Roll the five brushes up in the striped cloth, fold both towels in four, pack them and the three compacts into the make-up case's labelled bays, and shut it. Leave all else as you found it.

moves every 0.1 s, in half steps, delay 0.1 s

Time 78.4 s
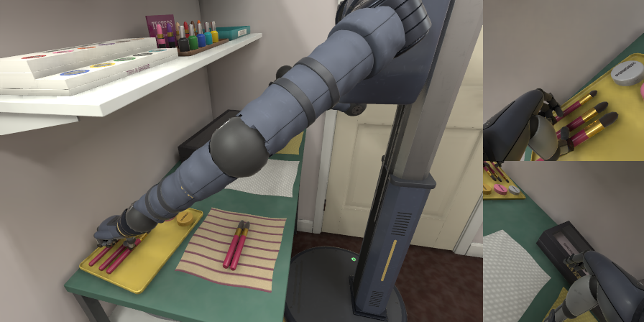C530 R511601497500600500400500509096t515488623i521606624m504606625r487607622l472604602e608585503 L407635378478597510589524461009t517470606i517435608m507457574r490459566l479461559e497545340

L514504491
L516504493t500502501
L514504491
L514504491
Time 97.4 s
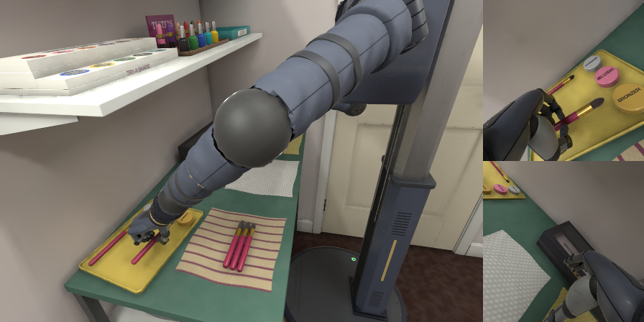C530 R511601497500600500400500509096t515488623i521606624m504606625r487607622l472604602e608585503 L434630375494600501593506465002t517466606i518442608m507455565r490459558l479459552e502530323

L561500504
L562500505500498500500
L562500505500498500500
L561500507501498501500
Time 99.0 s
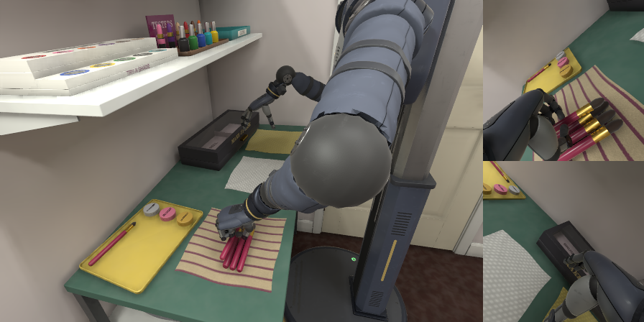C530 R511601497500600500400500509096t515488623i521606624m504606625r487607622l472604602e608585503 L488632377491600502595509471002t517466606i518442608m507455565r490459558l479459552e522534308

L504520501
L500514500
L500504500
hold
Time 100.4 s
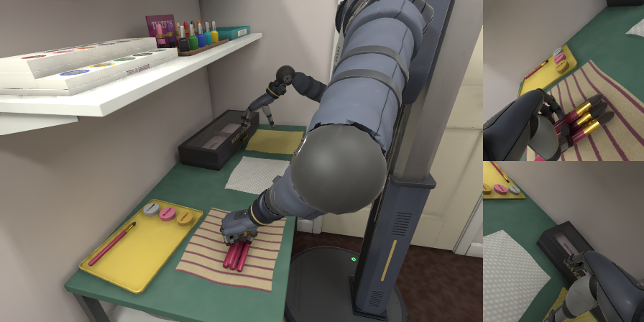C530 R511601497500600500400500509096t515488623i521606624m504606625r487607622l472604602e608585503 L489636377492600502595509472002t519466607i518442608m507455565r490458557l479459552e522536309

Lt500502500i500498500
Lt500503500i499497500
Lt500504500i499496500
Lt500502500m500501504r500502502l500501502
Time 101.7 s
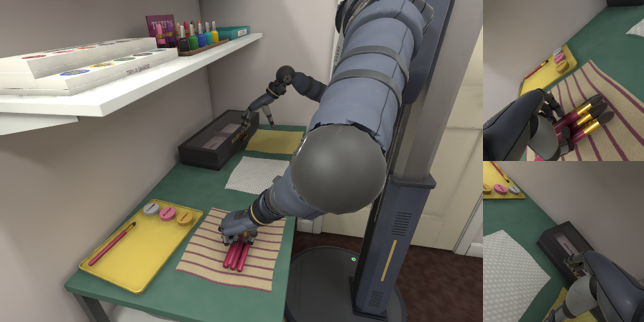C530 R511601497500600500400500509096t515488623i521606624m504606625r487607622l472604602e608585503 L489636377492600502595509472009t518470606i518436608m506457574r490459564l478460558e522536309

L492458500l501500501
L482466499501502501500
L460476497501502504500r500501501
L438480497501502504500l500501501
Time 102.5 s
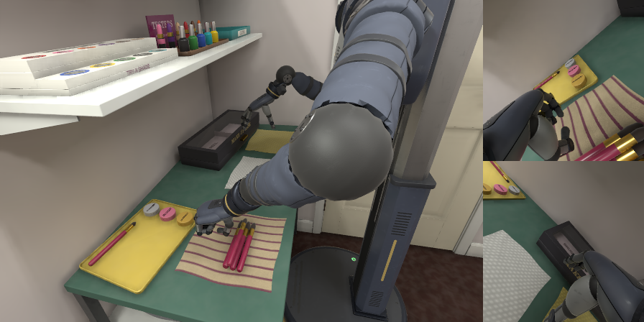C530 R511601497500600500400500509096t515488623i521606624m504606625r487607622l472604602e608585503 L468625376486599505594515469009t518470606i518436608m506457574r490460566l479461560e519530308

L405496499503504511500
L412498500501504510500
L419498502503504508500
L421498503504504510500
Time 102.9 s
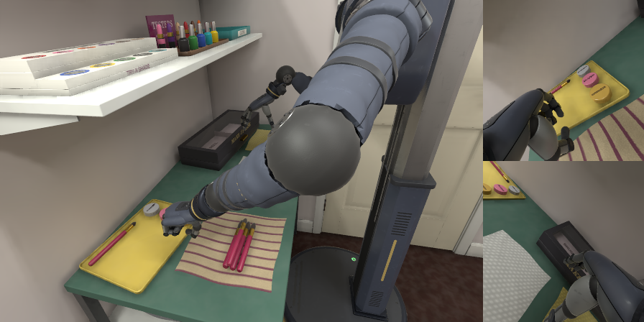C530 R511601497500600500400500509096t515488623i521606624m504606625r487607622l472604602e608585503 L450624376480598507592521467009t518470606i518436608m506457574r490460566l479461560e515532312

L422500502504504510500e476518527
L424502503503502508500e472516531
L421500503504502510500
L422500505503504511500
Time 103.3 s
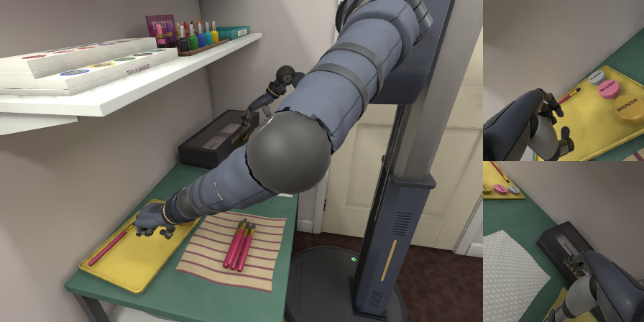C530 R511601497500600500400500509096t515488623i521606624m504606625r487607622l472604602e608585503 L433624377474596510589528465009t518470606i518436608m506457574r490460566l479461560e510535318

L428502505503504511500
L438502506503504508500
L452502503503502506500
L465498504503500506500
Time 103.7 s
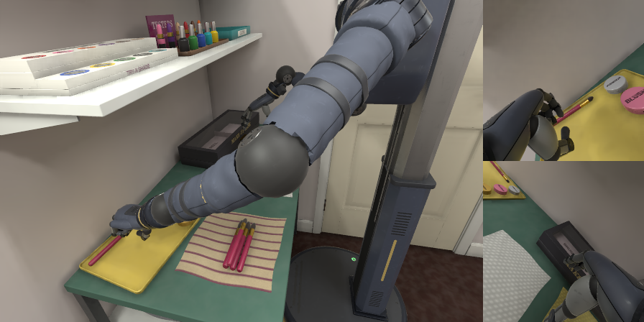C530 R511601497500600500400500509096t515488623i521606624m504606625r487607622l472604602e608585503 L415625378467594514586535463009t518470606i518436608m506457574r490460566l479461560e506544326

L482500502501500504500
L494500500
hold
hold
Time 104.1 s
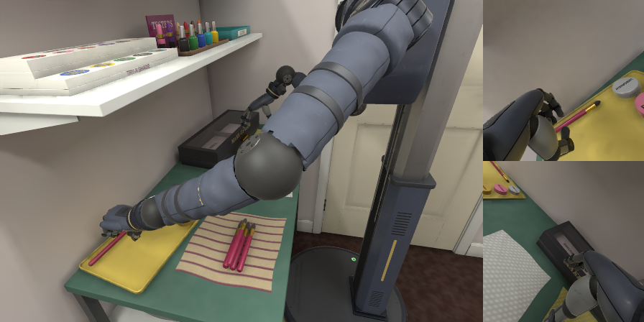C530 R511601497500600500400500509096t515488623i521606624m504606625r487607622l472604602e608585503 L412625379466593515585538463009t518470606i518436608m506457574r490460566l479461560e506546328

hold
Lt508496502i499495503m500500502r500500501
Lt531481501i497474510m499494526r500502510l500500503
Lt545463492i502444505m497455550r497481544l498496524
Lt540449478i507432489m498410539r493432551l489465543
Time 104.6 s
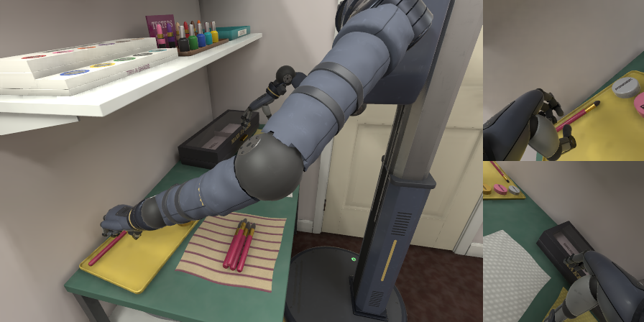C530 R511601497500600500400500509096t515488623i521606624m504606625r487607622l472604602e608585503 L412625379465593515585538463008t527466609i516429613m505457580r491461568l479461561e506546328

Lt515444466i509452483m501397502r492399523l484428530
Lt495458472i508474482m500429478l484421502
Lt489475480i504494494m500481489r499459482l488455490
Lt491491494i500504504m499502502r500490492l497484490
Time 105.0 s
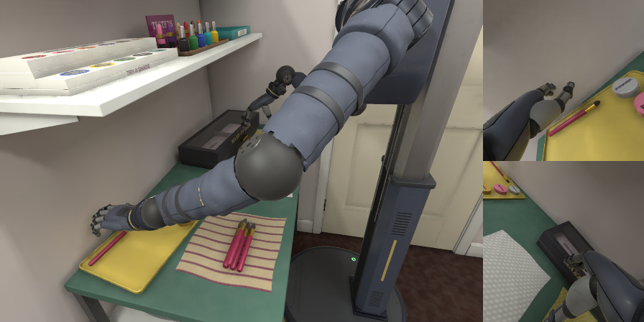C530 R511601497500600500400500509096t515488623i521606624m504606625r487607622l472604602e608585503 L412625379465593515585538463031t563401576i525360600m505351606r482365607l462389595e506546328

Lt496510507i493534524m499533518r501512508l500503502
Lt492527515i490568528m500580506r503561515l503527512
Lt481541513i493580518m501594473r506593486l512566501
Lt469547500i498561503m502569455r507581455l515572472
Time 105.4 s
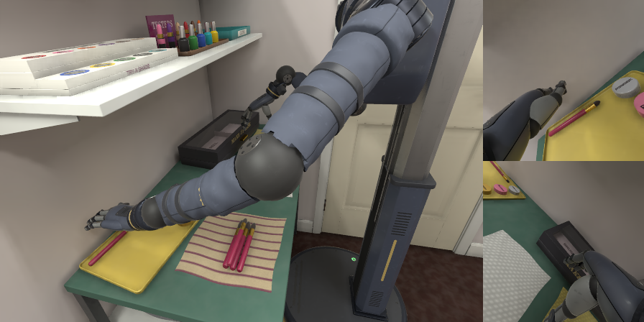C530 R511601497500600500400500509096t515488623i521606624m504606625r487607622l472604602e608585503 L412625379465593515585538463004t555406582i519389622m504387625r483380615l462390596e506546328

Lt473534496m502527461r504540449l510550459
Lt484520496i501509498m501505485l506515466
Lt493506496i500503499l504501489
Lt496504497m500501495r500500497l501500495
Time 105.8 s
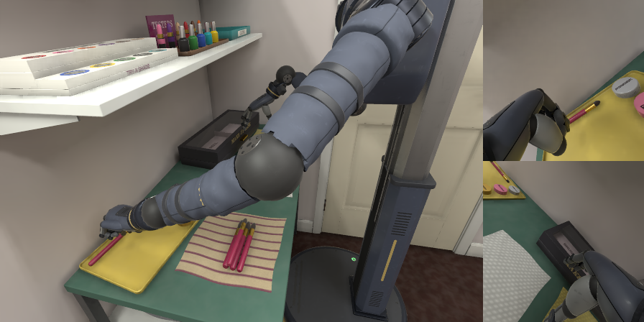C530 R511601497500600500400500509096t515488623i521606624m504606625r487607622l472604602e608585503 L412625379465593515585538463000t525452583i517449625m506456580r490460569l477462565e506546328

L492500503t498503498l500500498
L479500504501500501500i500502499
L466502509501500504500t500501500i501503499m500500498
L460506512501500504500
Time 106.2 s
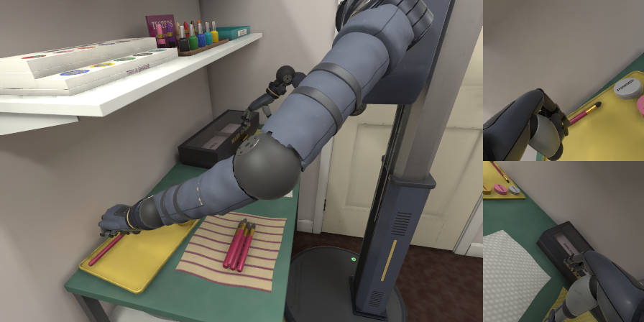C530 R511601497500600500400500509096t515488623i521606624m504606625r487607622l472604602e608585503 L410625379465592515585538463000t521456580i517452624m506457575r490460566l477462560e506547330

L460508512i500502500
L465510510500500503500
L472514509i499500500
L479520507i500498501
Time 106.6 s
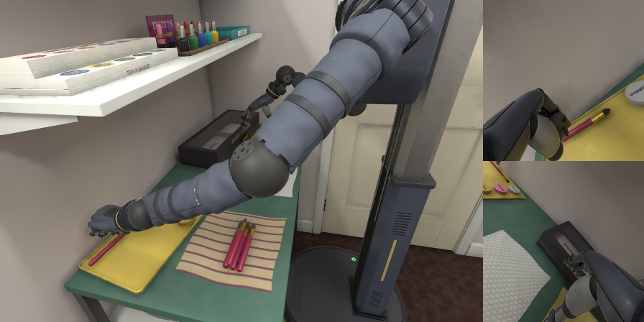C530 R511601497500600500400500509096t515488623i521606624m504606625r487607622l472604602e608585503 L401626381463591516584540463000t521456580i517454624m506456574r490460566l477462560e503553339

L484520504
L490518504
L497512503500500500500
hold
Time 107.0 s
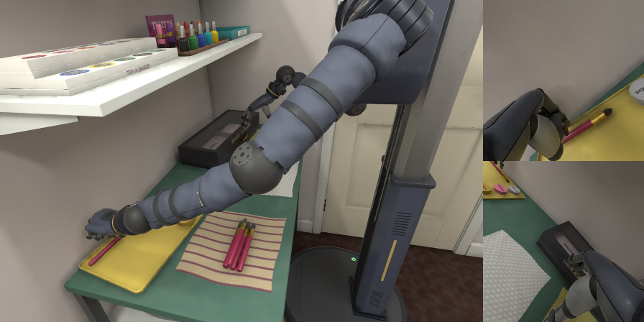C530 R511601497500600500400500509096t515488623i521606624m504606625r487607622l472604602e608585503 L398630383463591516584541463000t521456580i517452625m506456574r490460566l477462560e503558348

hold
hold
L499500499
L497502500
L497504503
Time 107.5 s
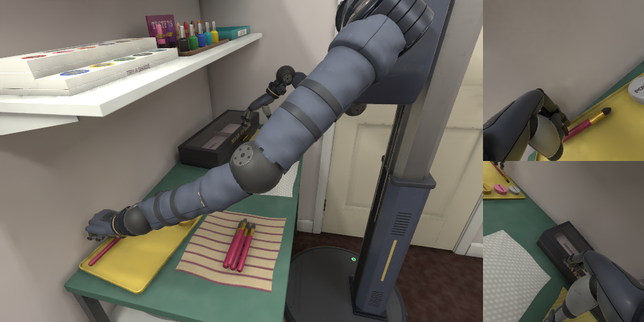C530 R511601497500600500400500509096t515488623i521606624m504606625r487607622l472604602e608585503 L398631383463591516584541463000t521456580i517452625m506456574r490460566l477462560e503559349

L499506501
L497508500
L500508500
L499508501
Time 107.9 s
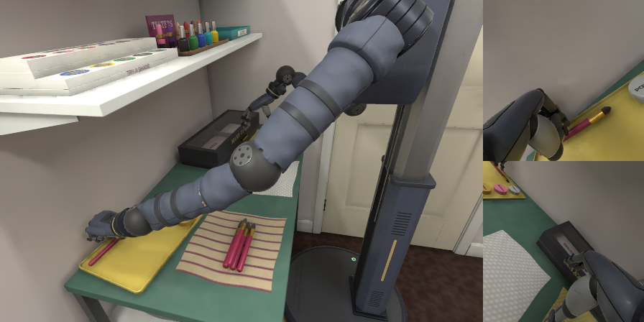C530 R511601497500600500400500509096t515488623i521606624m504606625r487607622l472604602e608585503 L397632383463591516584541463000t521456580i517452625m506456574r490460566l477462560e502560352

L500508500
L500506500
L501504499
L500504500
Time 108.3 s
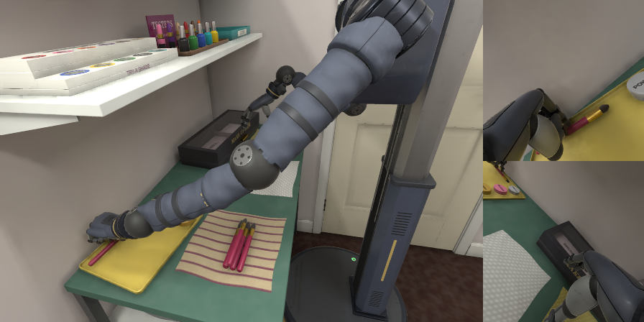C530 R511601497500600500400500509096t515488623i521606624m504606625r487607622l472604602e608585503 L397634383463591516584541463000t521456580i517452625m506456574r490460566l477462560e502561354

hold
hold
hold
L504500499
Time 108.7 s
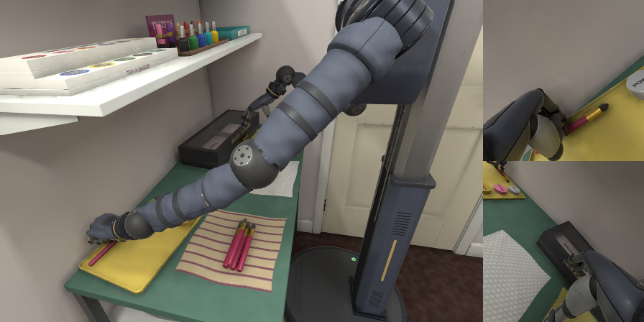C530 R511601497500600500400500509096t515488623i521606624m504606625r487607622l472604602e608585503 L397635383463591516584541463000t521456580i517452625m506456574r490460566l477462560e502561355

L510500496
L516502493
L517500491
L520500491
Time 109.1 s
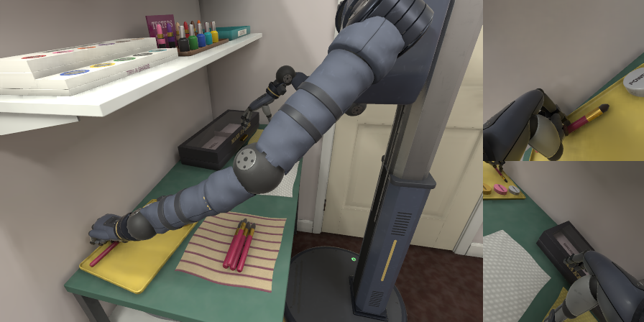C530 R511601497500600500400500509096t515488623i521606624m504606625r487607622l472604602e608585503 L399635382463591516584541463000t521456580i517452625m506456574r490460566l477462560e504561352

L518500490
L520500491
L521500493
L520500491
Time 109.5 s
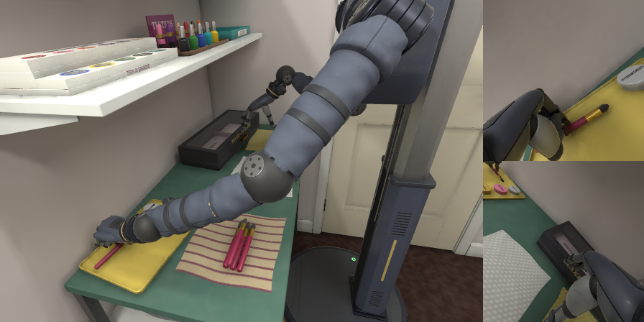C530 R511601497500600500400500509096t515488623i521606624m504606625r487607622l472604602e608585503 L403635380463591516584541463000t521456580i517452625m506456574r490460566l477462560e507562346

L518500493
L514498494
L513498496
L507490496
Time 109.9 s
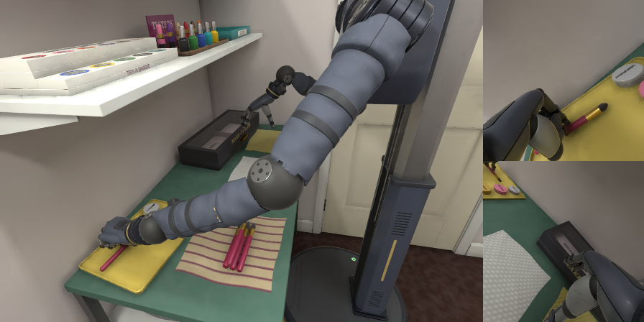C530 R511601497500600500400500509096t515488623i521606624m504606625r487607622l472604602e608585503 L407635379463591516584541463000t521456580i517452625m506456574r490460566l477462560e510561341

L506484497
L504480499
L507482499
L508482497
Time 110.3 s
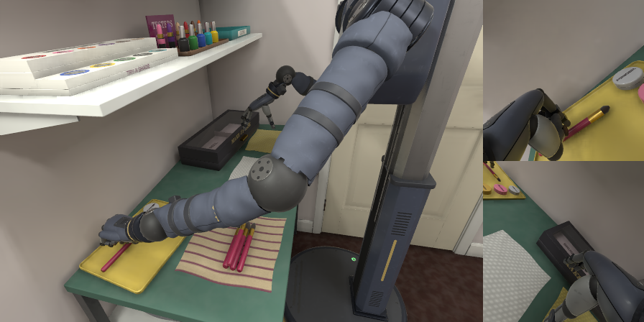C530 R511601497500600500400500509096t515488623i521606624m504606625r487607622l472604602e608585503 L408631378463591516584541463000t521456580i517452625m506456574r490460566l477462560e510559336

L508482497
L507484499
L506486497
L506490497
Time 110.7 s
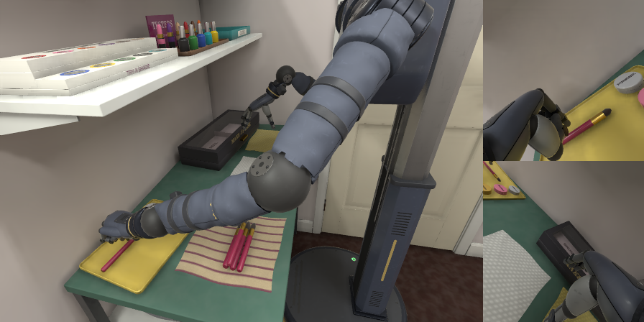C530 R511601497500600500400500509096t515488623i521606624m504606625r487607622l472604602e608585503 L410628378463591516584541463000t521456580i517452625m506456574r490460566l477462560e510555332

L504494499
hold
L500498500
hold
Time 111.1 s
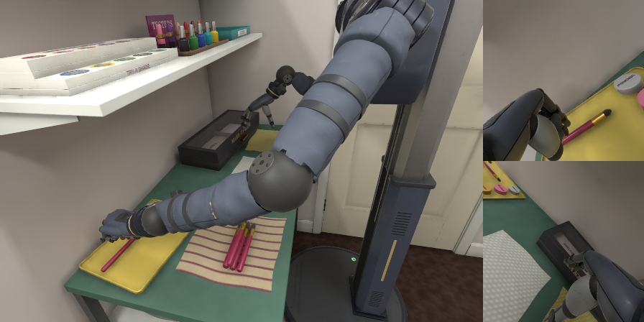C530 R511601497500600500400500509096t515488623i521606624m504606625r487607622l472604602e608585503 L411627377463591516584541463000t521456580i517452625m506456574r490460566l477462560e510553330

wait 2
Lt499500508i498492502
Lt497508529i497473504
Lt495532543i497457503l501500500
Lt495551535i499457499
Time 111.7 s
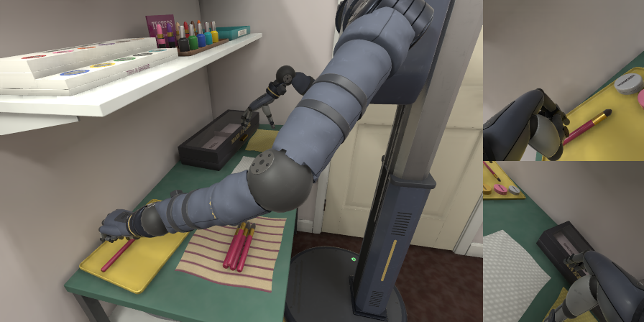C530 R511601497500600500400500509096t515488623i521606624m504606625r487607622l472604602e608585503 L411627377463591516584541463000t521456590i516443627m506456574r490460566l477462560e510553330

Lt497546516i501466495
Lt499529501
Lt499512497
Ll501499500
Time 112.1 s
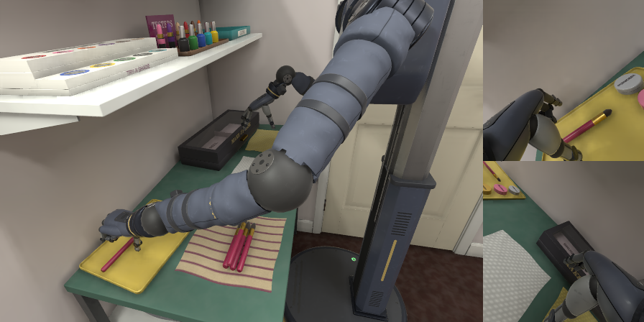C530 R511601497500600500400500509096t515488623i521606624m504606625r487607622l472604602e608585503 L411627377463591516584541463065t516507624i515397625m506456574r490460566l478462560e510553330

hold
Lt500490501i500506502
L500500503500500497500t500485501i499511502
L500502503499500496500t500483496i499512501
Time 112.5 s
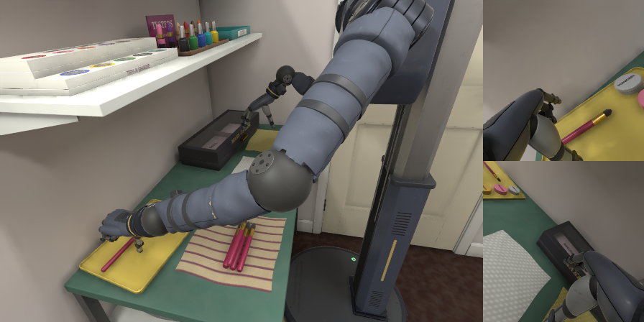C530 R511601497500600500400500509096t515488623i521606624m504606625r487607622l472604602e608585503 L411627377463591516584541463069t515510623i516395624m506456574r490460566l479461560e510553330

L499502501497500494500t500486489i500511498
L497504500497498492500t501487483i500510492
L497504500496498490500t501491487i501513484
L499504499494500492500t501487492i501511484
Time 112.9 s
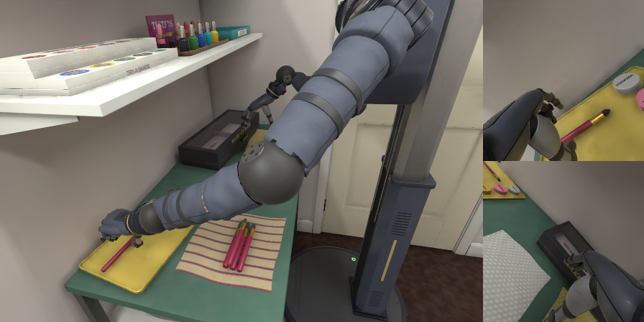C530 R511601497500600500400500509096t515488623i521606624m504606625r487607622l472604602e608585503 L410628378468593515586536463037t516487612i515414621m506456574r490460566l479461560e505547331

L499504499496500493500t501489497i501510489
L500504500497498492500t501488499i501510497
L499504501497498492500i501511500
L499504501497500492500t499504500i500501500r500500499l500500499
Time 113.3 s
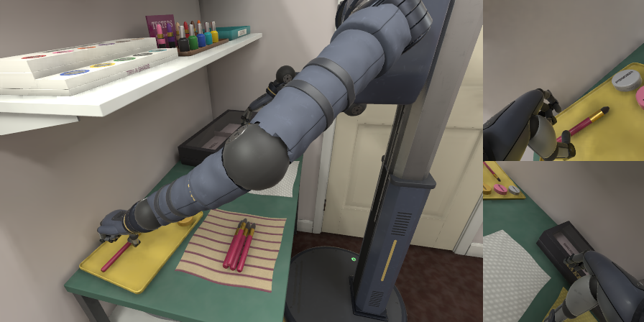C530 R511601497500600500400500509096t515488623i521606624m504606625r487607622l472604602e608585503 L410629377473596512588529463017t517474607i517428608m506456574r490460566l479461560e500542332

L499506501497500492500t499508500i500502500r500500499
L499504501496500490500t500502500i500504500r500501500
L499504501496500490500i501505500r500500501
L499502501496500493500t501496500i501504500l500500501
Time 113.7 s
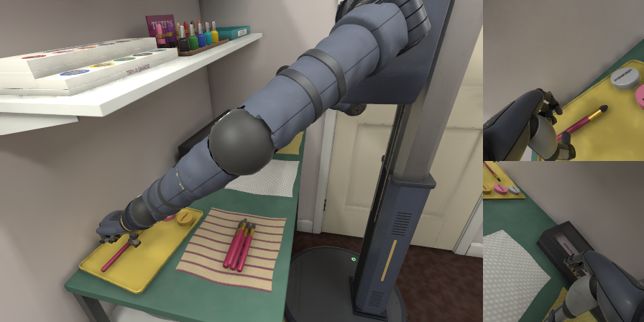C530 R511601497500600500400500509096t515488623i521606624m504606625r487607622l472604602e608585503 L410630377479597510590524462019t516478607i517431608m506456574r490460566l479461559e497538335

L499504501496500493500t500496500
L499504501497498492500t501496500
L497504500497498492500
L499504501497500492500t500500499i500502499r500500499l500500499
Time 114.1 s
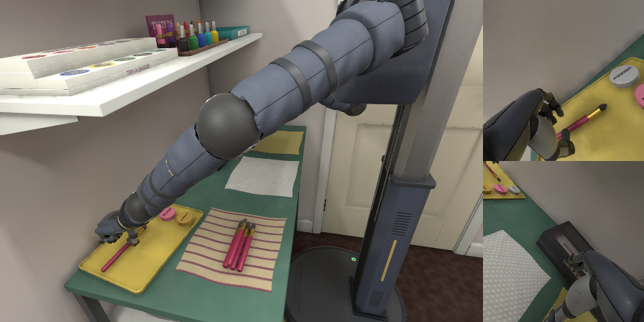C530 R511601497500600500400500509096t515488623i521606624m504606625r487607622l472604602e608585503 L410631377484598507591517462012t517473607i518435608m506457574r490460567l478461560e492534339

L499504501494500492500t500500499i499500500
L499504501496498493500i500502499
L499504501496498493500t500497499i500503499m500500497r500500498l501500498
L500502500497500494500t500499501i500499500m500500501r500500501l501500501
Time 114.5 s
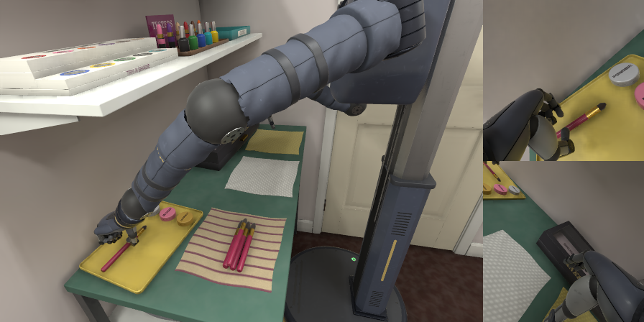C530 R511601497500600500400500509096t515488623i521606624m504606625r487607622l472604602e608585503 L410632378490599504592511463011t517472606i518436608m506457574r490460566l478461559e489530344

L499500499499500496500t500499501m500500501r500500501
L500502500499500496500i500498501r500500501
hold
L500500500
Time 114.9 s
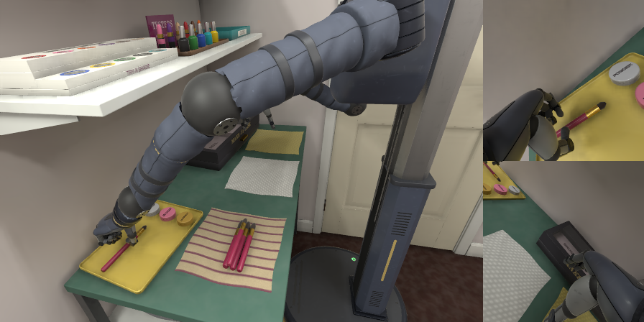C530 R511601497500600500400500509096t515488623i521606624m504606625r487607622l472604602e608585503 L410632378493600503593507463010t517470607i518435608m506457574r490460566l479461560e487529348

hold
hold
L500502500501500501500
L500504500
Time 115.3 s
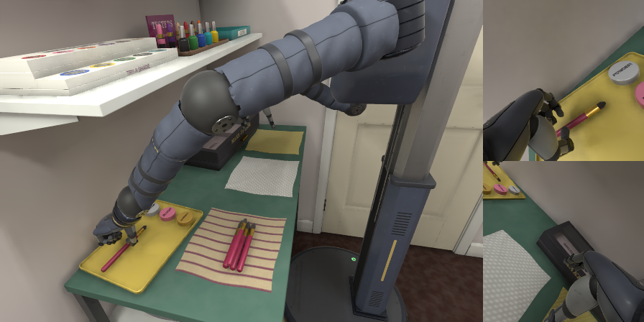C530 R511601497500600500400500509096t515488623i521606624m504606625r487607622l472604602e608585503 L410632378494600503593507463009t517470607i518435608m506457574r490460566l479461560e486528348

L501508499501500504500
L500508500
L501508499500500503500
L500508500
